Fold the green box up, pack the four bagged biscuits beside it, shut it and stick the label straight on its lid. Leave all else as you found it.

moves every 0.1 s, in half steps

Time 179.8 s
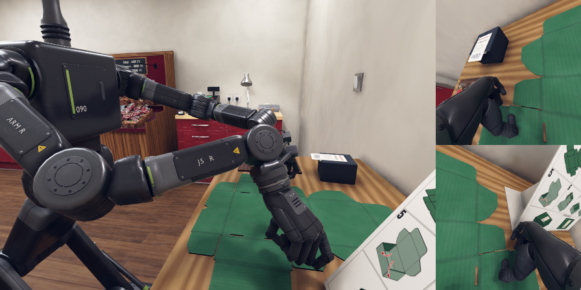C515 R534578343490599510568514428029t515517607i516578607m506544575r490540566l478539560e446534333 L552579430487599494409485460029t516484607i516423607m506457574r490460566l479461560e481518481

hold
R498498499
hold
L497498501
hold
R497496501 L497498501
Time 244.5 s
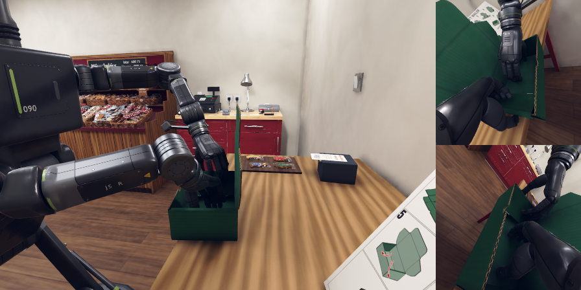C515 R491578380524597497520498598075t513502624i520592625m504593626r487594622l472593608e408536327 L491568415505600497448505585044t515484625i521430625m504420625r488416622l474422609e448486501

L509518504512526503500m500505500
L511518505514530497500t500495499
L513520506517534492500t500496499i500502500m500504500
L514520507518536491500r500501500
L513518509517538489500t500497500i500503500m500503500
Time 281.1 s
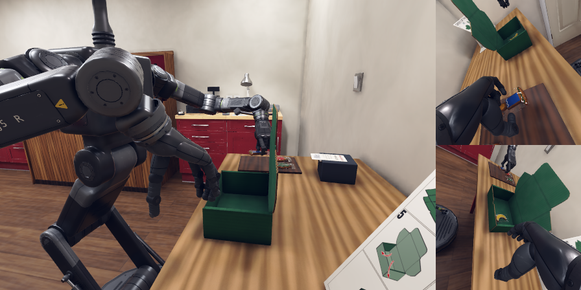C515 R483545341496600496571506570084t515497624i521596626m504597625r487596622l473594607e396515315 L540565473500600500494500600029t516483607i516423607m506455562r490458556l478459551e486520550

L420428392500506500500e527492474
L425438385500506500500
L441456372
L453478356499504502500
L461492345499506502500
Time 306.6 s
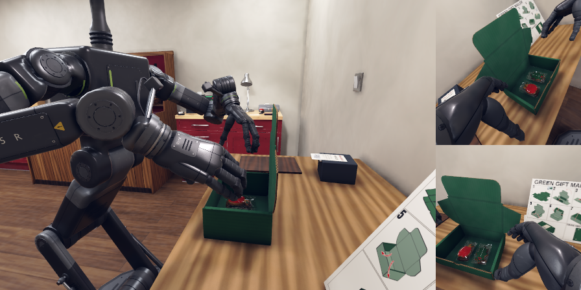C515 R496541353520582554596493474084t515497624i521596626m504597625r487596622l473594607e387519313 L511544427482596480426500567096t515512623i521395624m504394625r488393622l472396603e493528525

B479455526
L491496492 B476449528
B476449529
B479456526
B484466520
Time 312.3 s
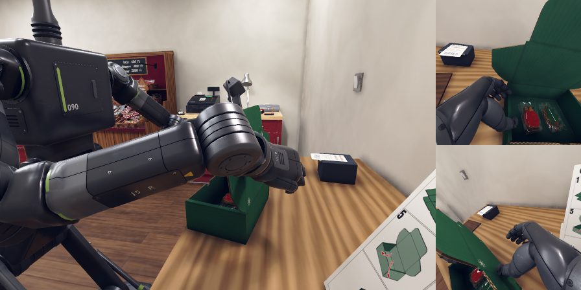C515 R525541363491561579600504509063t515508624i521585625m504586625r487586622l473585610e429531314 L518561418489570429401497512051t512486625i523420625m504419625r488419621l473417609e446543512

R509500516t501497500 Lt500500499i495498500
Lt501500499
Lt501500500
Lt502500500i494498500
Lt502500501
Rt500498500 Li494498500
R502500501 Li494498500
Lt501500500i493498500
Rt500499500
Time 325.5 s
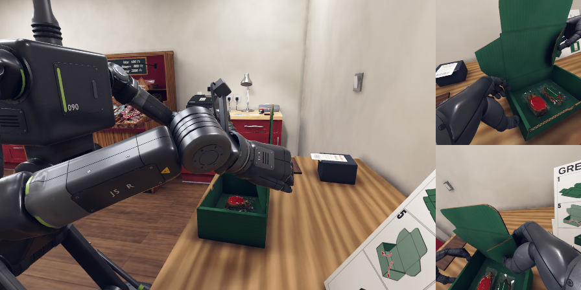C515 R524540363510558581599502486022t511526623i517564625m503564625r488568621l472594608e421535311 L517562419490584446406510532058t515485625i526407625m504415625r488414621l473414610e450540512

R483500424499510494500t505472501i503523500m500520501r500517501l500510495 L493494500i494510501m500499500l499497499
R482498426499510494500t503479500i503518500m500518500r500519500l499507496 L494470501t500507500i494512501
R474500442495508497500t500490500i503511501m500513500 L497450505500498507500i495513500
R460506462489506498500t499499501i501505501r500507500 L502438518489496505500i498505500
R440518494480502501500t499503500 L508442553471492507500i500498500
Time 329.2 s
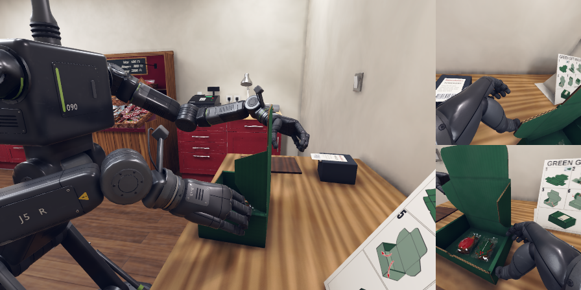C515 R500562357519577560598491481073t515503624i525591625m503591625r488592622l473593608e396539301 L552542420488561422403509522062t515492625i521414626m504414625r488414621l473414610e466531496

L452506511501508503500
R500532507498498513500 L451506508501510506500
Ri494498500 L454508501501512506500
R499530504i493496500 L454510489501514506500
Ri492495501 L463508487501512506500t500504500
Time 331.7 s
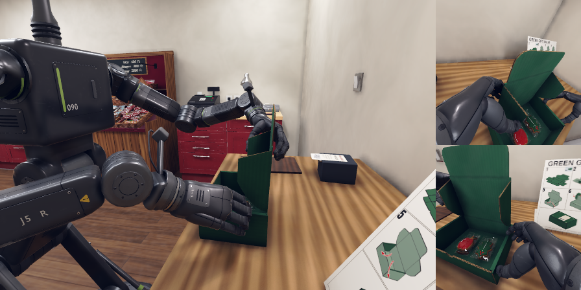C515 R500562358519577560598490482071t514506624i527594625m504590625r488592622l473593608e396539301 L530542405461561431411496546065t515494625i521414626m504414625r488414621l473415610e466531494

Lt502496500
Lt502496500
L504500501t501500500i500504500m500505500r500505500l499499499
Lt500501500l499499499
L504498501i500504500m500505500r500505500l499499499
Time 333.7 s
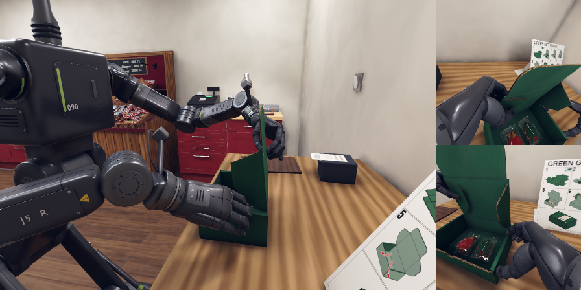C515 R500562358519578560598490481073t514504624i526594625m504590625r488592622l473593608e396539301 L531541401468561428407496537004t516463621i521445622m504444623r488439622l472413610e466532493

L505502489500496500500t501480492m500507498r500506500
L506504487499496502500t502479491i500517493m501508497r500506500
Lt502477491i500518493m501509497r500507498
Lt501477490r500506497
L498508492t501475489i494514493
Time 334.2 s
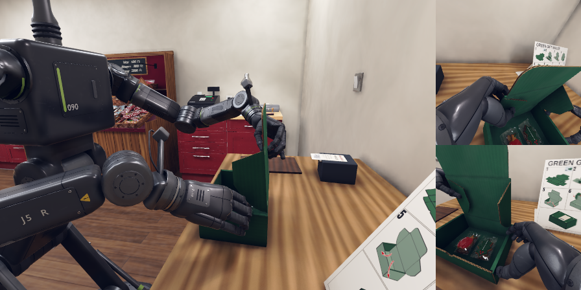C515 R500563358519578560598490482074t514504624i526595625m504590625r488592622l473593608e397539301 L533540400471561426406496534003t515465622i525448624m505447624r487447622l472412610e466532492

hold
L498508492
hold
Li499516493m500509496
Lt502481493i499512495m500507497r501503499
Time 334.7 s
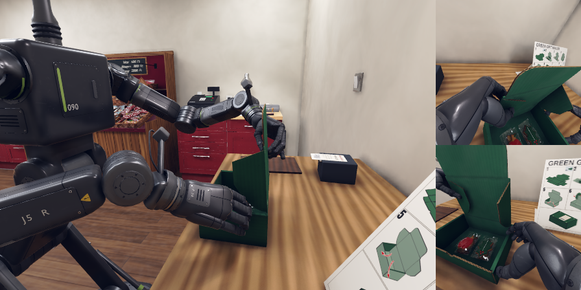C515 R500563358519578560598490482074t514504624i526595625m504590625r488592622l473593608e397539301 L533540401471561426406497534003t513465622i517448624m504447624r487447621l472412610e466532493

L501506496499500502500t501493498i501504498m500502499r500501500
L502506501497500501500t502500500i504500500m501500500r500499500
L503504502496500502500t501501500i501499500m501499500r500499500l500499500e497500508
L504500505494500501500t501502500i501498500m500498500r500498500l500498499
L505498511494500501500i500498500m500497500r500497500l500497499
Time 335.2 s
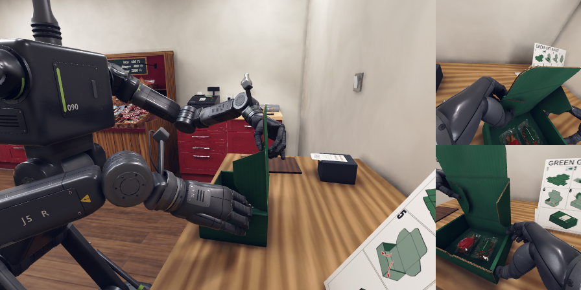C515 R500563358519577560598490482074t514504624i527595625m504590625r488592622l473593608e397539301 L533540401471558424406497534009t513469622i521445624m505444625r487445622l471411609e465532494

L508500520496498499500t501505500i500492500m500492500r500492500l500494498
L512500544497494498500t501513501i500483500m500487499r499487500l501493498
L516502566498492496500t502515501i500481500m500484500r500489500l501494497
L517508579498490496500t502514502i500488501m499490501l501496498
L519508577501490496500t501503501i500498501r501494500l500497499
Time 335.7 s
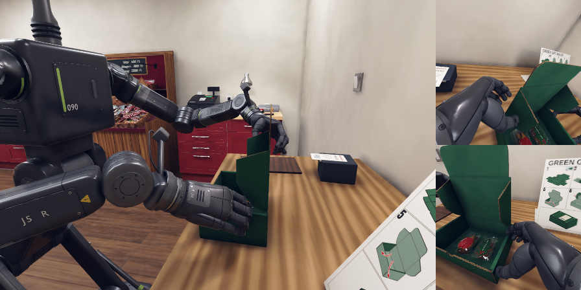C515 R500563358519577560598490482074t515504624i527595625m504590625r488592622l473593608e397539301 L535540412476557422404500530043t515484624i521425625m504428625r487432622l472405607e462534501

R498532503 L513486564507490493500t500496501r500495500l500498499
L505448544518494488500t499493500r500496500l501500500
R499514502498498513500 L494398520533498483500l500502501
R500494500498496513500 L484360502545500482500l500503501
R504480498 L483348486552502479500t500499500l500504502
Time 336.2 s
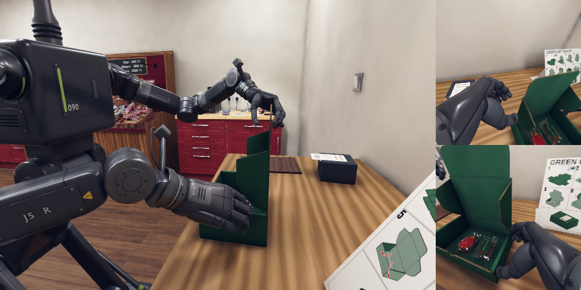C515 R501562358516578560598493483073t514504624i524594625m504590625r488592622l473593608e397539300 L535521422488577437404506526037t515480625i521427626m504427625r487427622l472407608e465523508

R502476497499496509500 L483366472552502479500l500504501
R499490497 L480400439550508483500l500504501
R497512498t500499500i500501500m500501500 L483436407549512487500l500504501
R497530501i500501500 L485462377548514489500l500504501e548410369
R497532501 L489476387540512490500l500504500e532424380
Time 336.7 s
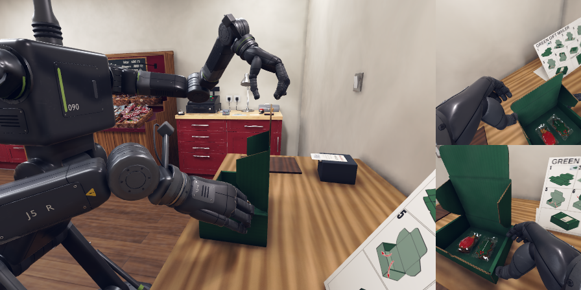C515 R501561357515578560599494485072t515503624i523590626m504591625r488592622l473593608e399537300 L532502404495597475407505536037t515479625i521427626m504427625r487427622l472413609e479499489

R499496502499500502500 L501506532489496502500l500504500e491520532
Ll500504500e479554582
Ll500504500
Ll500504500
L496498495l500504500
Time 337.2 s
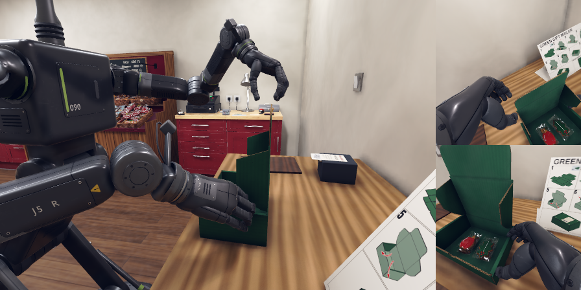C515 R501561359513579560599495485073t514503624i521591626m504591625r488592622l473593608e399537300 L533504412494594466406506533037t515479625i521427626m504427625r487427622l472419609e477502493

Rt501500500 L494496491l500504500
R494508494502500501500 L493488445517506497500l500505500
R495518497 L487478379540514490500
R493526496502500501500 L481470322559518486500
R494530494 L482476349549514487500
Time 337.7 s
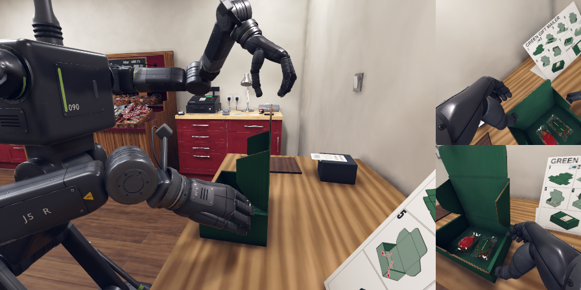C515 R501562357515578561599493485074t515503624i524592625m504591625r488592622l473593608e398538300 L530500387498600493409501542037t515479625i521427626m504427625r487427622l472425609e481490471

L490486421527506492500
R496522502499500509500i497498500
Ri493497500 L505500511
Ri492496500
Ri492496500
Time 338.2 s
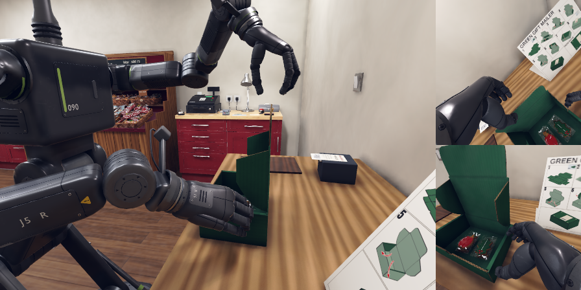C515 R501562357516577561599492485074t515503624i525593625m504591625r488592622l473593608e397538300 L530499383500600500410500543037t515479625i521427626m504427625r487427622l472425609e479484459

Ri494496500 L501500496
Ri493495500 L502500497
L505502496
hold
Ri492494500
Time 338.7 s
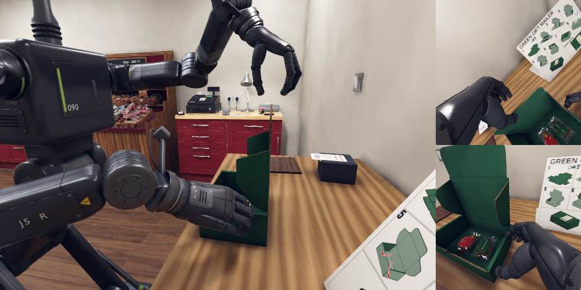C515 R501562357516577562599492485074t515503624i523593625m504591625r488592622l473593608e397538300 L530500382500600500410500544037t515479625i521427626m504427625r487427622l472425609e479484458

Ri492493501
Ri491493501
hold
Ri491492500 Lt500498500i500502500m500502500r500502500l500502500
R497508498 L501512503500502500500t500495500i500505500m500505500r500505500l500505500
R497490498 L497528505499502497500t500495500i500505500r500505500l500505500
R498484503 L496540507t500495500i500506500m500505500r500505500l500505500
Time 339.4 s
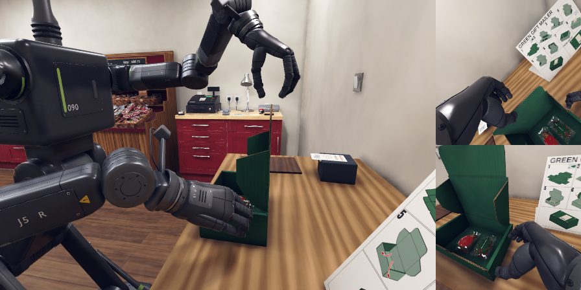C515 R500562356514578561599494485072t515503624i516589625m504591625r488592622l473593608e398537299 L530501382500600500410500544031t515476625i521430626m504430625r487430622l472428609e480486459

R502476511i503502500 L496540507499500497500t500495500i500506500m500505500r500505500l500505500
R499496512i505505500 L496542507t500495500i500506500m500505500r500505500l500505500e502522516
R496516509i505506500 L497542505t500495500i500506500m500505500r500505500l501505500
R497530505i503503500 L498528503t500495500i500506500m500505500r500505500l501505500
R499536502i502502500 Lt500495500i500506500m500505500r500505500l500505500
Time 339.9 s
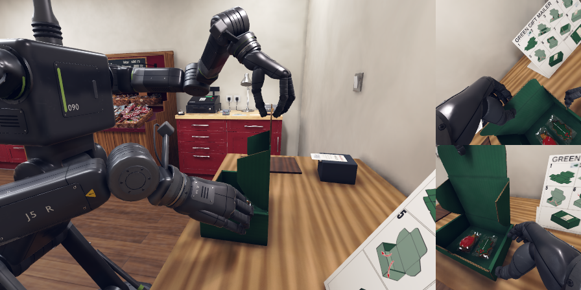C515 R500562357513578561599496485073t515503624i521591625m504591625r488592622l473593608e399538300 L530512382502600500410502544014t515468625i521440626m504439625r487438622l473437609e480492463

R499528502 Lt500495500i500506500m500505500r500505500l500505500
R501506503 Lt500495500i500506500m500505500r500505500l500505500
Lt500495500i500506500m500505500r500505500l500505500
R498494503 Lt500494500i500502500m500505500r500505500l500505500
Lt500495498i500505498m500501499r500507500l500507500
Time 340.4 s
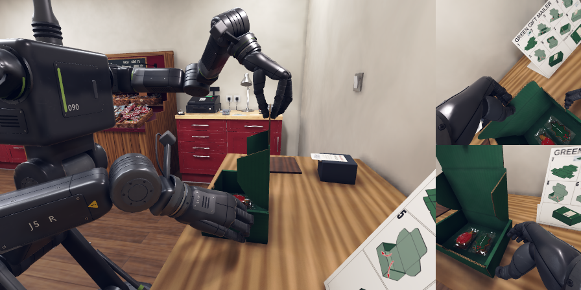C515 R501566358512578561599497485073t515503624i521591625m504591625r488592622l473593608e398539301 L530512382502600500410502544002t515463625i521446627m504446625r487446622l472444609e480492463

L501498503t502482493i499512495m501503498r500506500
R499498502 L496498502496500488500t503470485i498519491m501506496
L489498505494500472500t504465481i497522489m501507496
L480502508492500458500t504467482i497523489r501506497
L479502510489500452500m500507496l500501500
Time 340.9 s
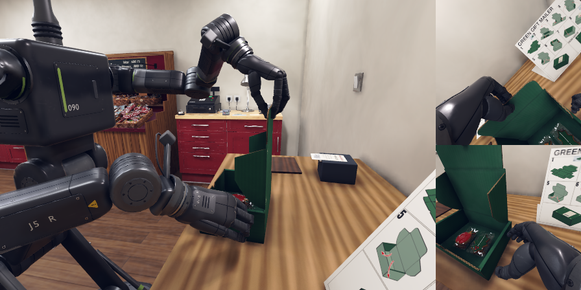C515 R501566357512578561599497485073t515503624i521591625m504591625r488592622l473593608e398539301 L529513382517598497412517544000t516459624i522446626m505448624r487451622l472450609e480495468

L476506508487500448500m500508496r502507497
L476508508487500448500i497524488
L471514507487500448500t503469483l501502499
L471520507487500448500
L471524507487500448500e487550527
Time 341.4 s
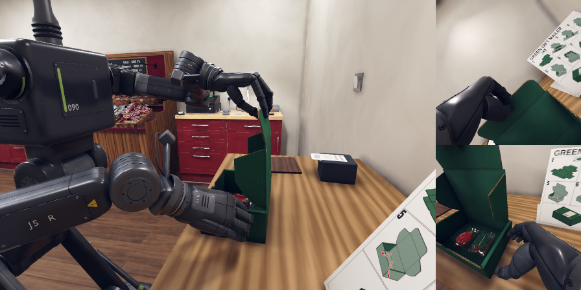C515 R500565358512578561599496485073t515503624i521591625m504591625r488592622l473593608e398539301 L524514384558580486429558540000t516459623i521446626m504448624r488451622l472450609e479507478

L473528508488500446500e485550523
L474534507488500446500t503469484r501507496l503503499
L477540506488500446500
L479546506488498449500
L483550503488498449500e478556500
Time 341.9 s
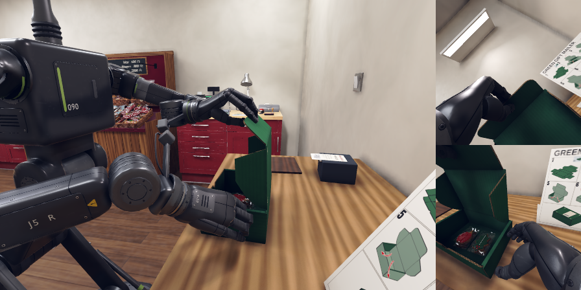C515 R500565358512578561599496485073t515503624i521591625m504591625r488592622l473593608e398539301 L519518385587545479462587532000t516459623i521446626m504448624r487451622l473451609e474520483

L489554502487498448500e479550491
L494556501488500446500l500500499e481546482
L500558500489498447500e480544472
L507556500490498450500e482538462
L493544503492500461500r501505498l499499501
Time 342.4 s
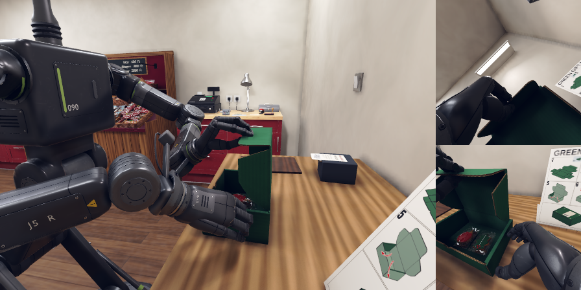C515 R500565357512578561599496485073t515503624i521591625m504591625r488592622l473593608e398539301 L517527385597505477501597523000t516459624i521446626m504449624r487453621l473452608e469530478

L476528508495500478500
L452516514
L438504517
L435506519501498506500
L436514517501498506500e488516514
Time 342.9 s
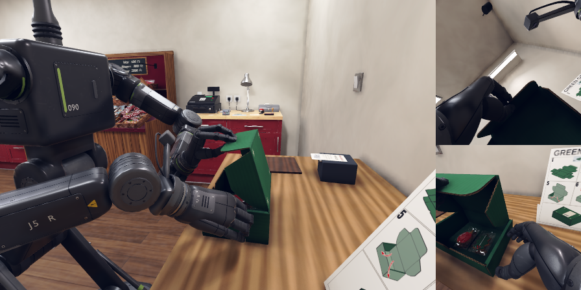C515 R500565357512578561599497485073t515503624i521591625m504591625r488592622l473593608e398539301 L505531388597491476514597519000t516460624i521447626m504449623r487454621l473451609e466535480

L438526517502498504500e486518507
L444534516e482522505
L448540516e479528503
L451544516e477528502
L465532513
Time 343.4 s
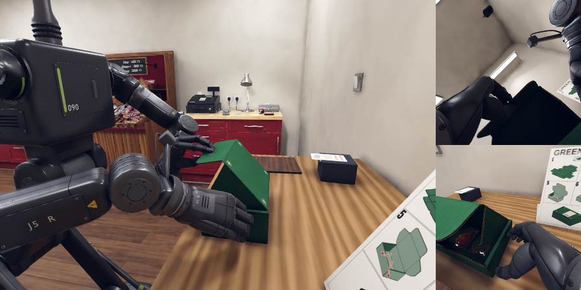C515 R500566357512578561599497485073t515503624i521591625m504591625r488592622l473593608e398539301 L492540391597493477512597520000t516460624i521447626m504450623r487454621l473451609e462541481

L486514507
Lt501468483m500506497r501503498l500501500
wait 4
R501498503
R502498504
hold
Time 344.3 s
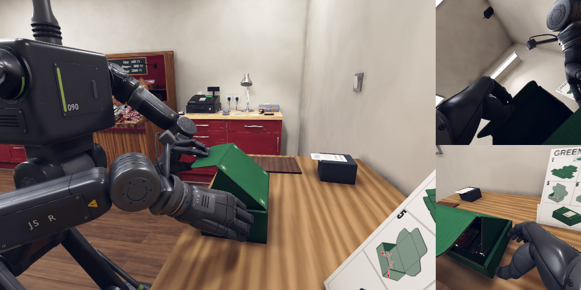C515 R500565358512578561599496485073t515503624i521591625m504591625r488592622l473593608e399539301 L490542392597492477512597520000t516460624i521447626m504450623r488453621l472452609e461542481

hold
hold
R496466495
R492438490500502500500
R496444502
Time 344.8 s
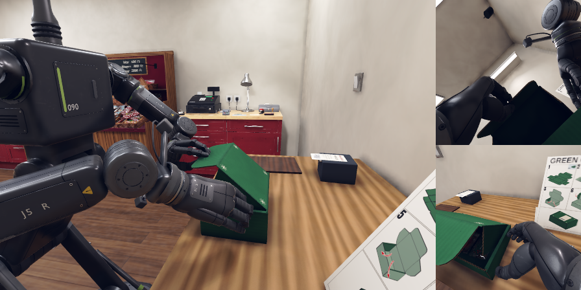C515 R500558356513578561599496484073t515503624i521591625m504591625r488592622l473593608e399537300 L490542392597492477512597520000t516460624i521447626m504450623r488454621l472452609e461542481

R501480520
R506500528
R506504521
R503510514
R499518504
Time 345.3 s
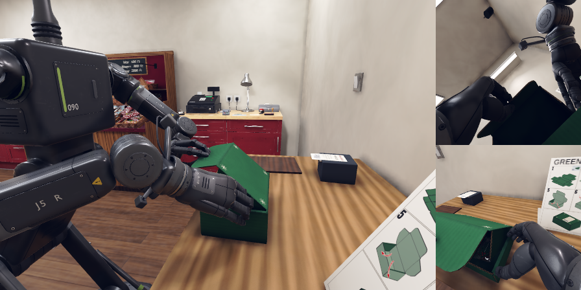C515 R501559361513578561599497484073t515503624i521591625m504591625r488592622l473593608e401538301 L490542392597492477512597520000t516460624i521446626m504450623r488453621l472452609e461542481

R499526502 Lt500468484i498524488
R500528500
R499520502
R498518503i498501500
hold
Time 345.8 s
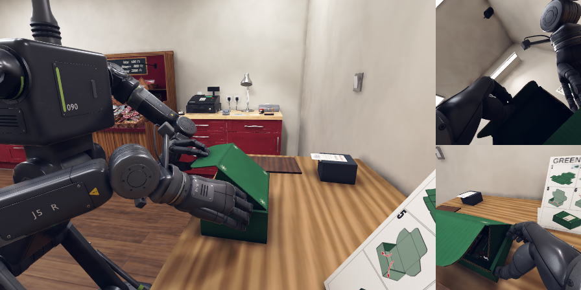C515 R501561360515578561598494483073t515503624i524591625m504591625r488592622l473593608e399539302 L489542392597492477512597520000t515460624i521447626m504450623r488453621l472452609e461542481

L502500501
Ri496500500
L503496502501500503500t499483493i499513495m501503498r500501499
Ri495500500 L508490506502500508500t500499500i500501500m500501500r500501500
Ri495500500 L513486509502500511500t500501500i500499500m500499500r500499500l500499500
Ri494500500 L518486512504500512500t500501500i500499500m499498500r500498500l500498500
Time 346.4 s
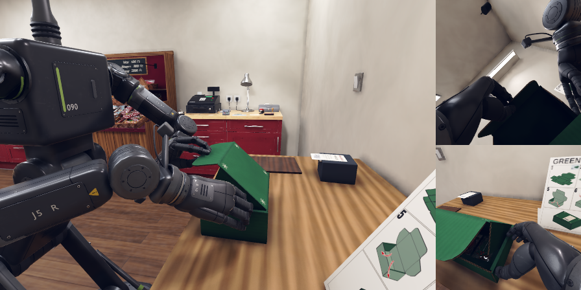C515 R501561360515578561598493484073t515503624i523591625m504591625r488592622l473593608e399539302 L491540392597498477508597521001t516462625i521444627m504448624r487453621l472452609e461541482

L511482512503500514500t499502499i500498499r500497500l500497500
L497476512503500517500t499502500i500498500m500497500r500497500l500496500
Ri495500500 L475464512505500522500t499508500i500489500m500491501r500489500l499486501
L458450513506500528500t499513500i499483499m500485501r500484500l500484501e504490515
L461444512505502537500t500517500i499480497m500482501r500481501l500479500e508488510
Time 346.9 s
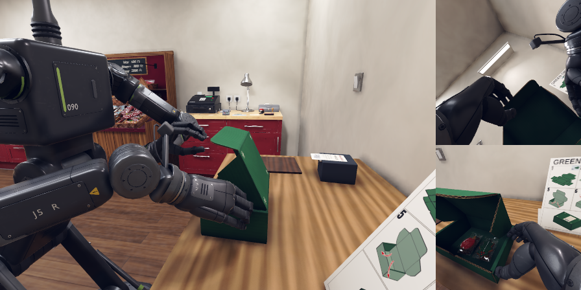C515 R501561361516578561598493484073t515503624i521591625m504591625r488592622l473593608e399539302 L485532395596517477489596525023t515472624i521431626m503436625r487439621l472436610e462539487

L480446508504504548500t500518500i500484499m501481501r500481501l500483500e511486505
L497450505505506558500t500515500i500489500m501484501r500481500l499483500e514484500
L503448502505508561500l501488500e518478491
L506452502504508560500i500498500e521472483
L510458499504508560500e523470477
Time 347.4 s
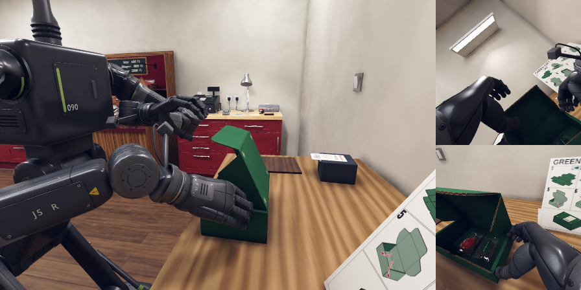C515 R501561360516578561598493484073t515503624i521591625m504591625r488592622l473593608e399539302 L484522396575560473447580530057t515489624i521417625m504417626r487417621l473415610e466534486

L518464498507504562500e524468471
L528470494512502561500e526464460
L543476493518498560500
L558488488521496559500
L569496486523496559500e524456456
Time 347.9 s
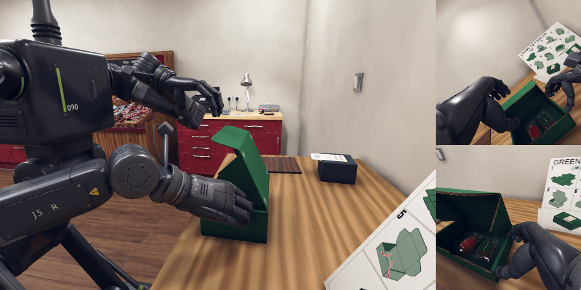C515 R501561360516578561598493484073t515503624i521591625m504591625r488592622l473593608e399539302 L491517394536592483416540536057t515489624i521417625m504417626r487417621l473415610e472525477

L572502485523496559500e530432469
L572504485523496559500e534408482
L572504485523496559500e532390480
L571504487523496556500e524392471
L571504487523496556500e515394462
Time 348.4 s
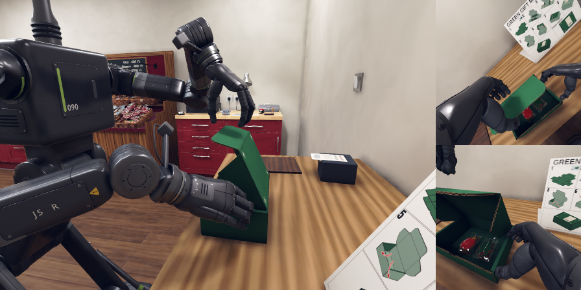C515 R501561360516578561598493484073t515503624i521590625m504591625r488592622l473593608e399539302 L506518391488599504408487536057t515489624i521417625m504417626r487417621l473415610e479504470

L565506488522496550500e505408448
L559504491518494545500e497428436
L552504491515494539500e489446423
L542504494512496529500
Ri496501500 L524504499508498517500
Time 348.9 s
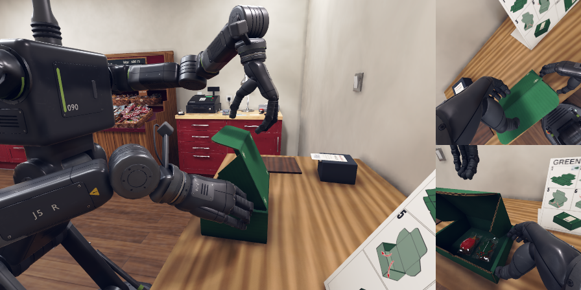C515 R501561360516577561598493484073t515503624i521590625m504591625r488592622l473593608e399539302 L517519389455588516417452530057t515489624i521417625m504417626r487417621l473415610e478487454

L509502504
Ri495502500
hold
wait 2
Ri496502500
L504500505
